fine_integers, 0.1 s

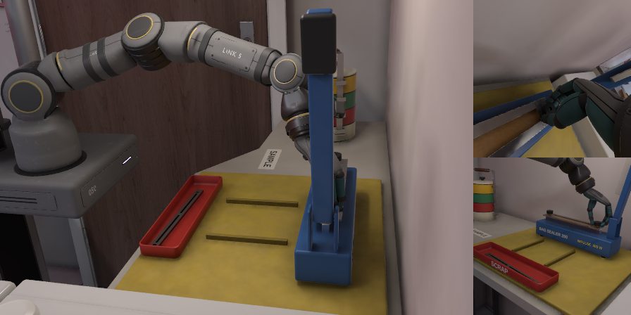R 659 -133 112, 0 1 -100, 48 -88 -1, 19, tips 9 24 104, 18 55 105, 4 56 105. Base. Camera 716 -824 491, -26 89 -39, 97 25 -7
65886,-13328,11239,-30368,-7759,-1,1875,884,2430,10425,1845,5515,10510,357,5615,10511,0,0,0

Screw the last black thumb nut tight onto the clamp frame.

65878,-13437,11339,-30488,-7618,-18,511,1584,3030,10325,1745,5315,10510,357,5515,10511,-4,4,1
